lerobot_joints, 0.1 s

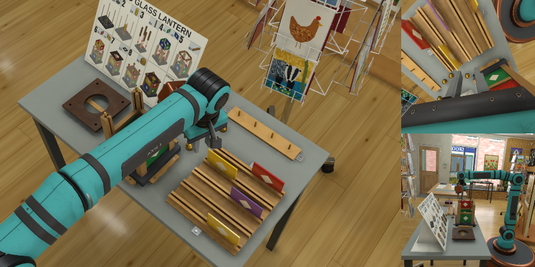R joints 4 -5 100 0 85 -73, 606 -33 176, 0 1 -100, -94 35 0, 28. Camera 78 -397 1172, 46 32 -83, 62 -78 4
{"j1.pos": 3.6, "j2.pos": -4.9, "j3.pos": 100.3, "j4.pos": 0.4, "j5.pos": 84.5, "j6.pos": -73.0, "grip.pos": 26}

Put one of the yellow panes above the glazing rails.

{"j1.pos": 6.3, "j2.pos": -0.2, "j3.pos": 99.8, "j4.pos": 0.0, "j5.pos": 80.2, "j6.pos": -92.0, "grip.pos": 26}
